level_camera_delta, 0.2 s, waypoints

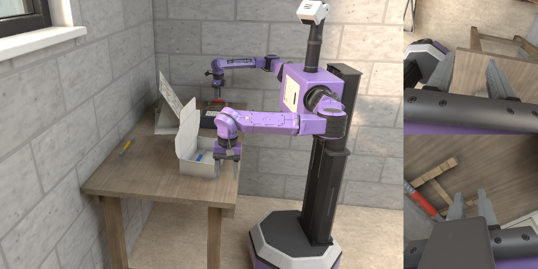R 106 682 2027, 1 99 11, -45 10 -89, 23. L 91 638 1020, 1 100 1, -99 0 16, 52. Base. Camera 801, 0 43 90, 100 0 0

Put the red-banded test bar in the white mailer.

R500503578504482496500 L500500500 B500500500
